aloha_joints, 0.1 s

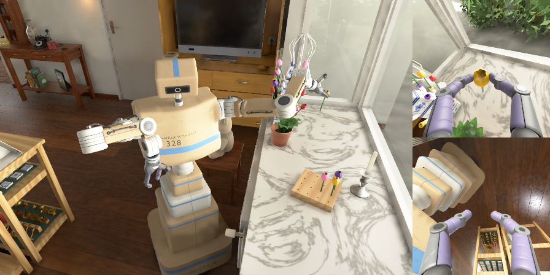R joints 123 31 -88 135 -84 38 -112, 245 -207 236, -15 -5 -99, 62 -78 -5, 36, tips 0 -27 146, 0 26 147. L joints 107 36 54 91 67 -20 -43, 107 866 401, -8 85 -52, 97 -5 -24, 25, tips 0 21 146, 0 -20 146. Torso joints 376. Base. Camera 1205 -324 1110, -77 30 -56, 38 92 -2
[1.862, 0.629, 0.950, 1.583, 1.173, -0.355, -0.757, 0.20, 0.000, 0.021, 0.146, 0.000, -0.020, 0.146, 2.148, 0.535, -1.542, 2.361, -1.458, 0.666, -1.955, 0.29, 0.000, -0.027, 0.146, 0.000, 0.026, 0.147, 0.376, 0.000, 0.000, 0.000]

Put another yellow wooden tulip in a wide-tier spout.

[1.868, 0.770, 0.939, 1.504, 1.162, -0.391, -0.911, 0.08, 0.000, 0.011, 0.143, 0.000, -0.005, 0.141, 2.148, 0.535, -1.543, 2.361, -1.459, 0.666, -1.955, 0.28, 0.000, -0.027, 0.146, 0.000, 0.026, 0.147, 0.376, 0.000, 0.000, 0.000]
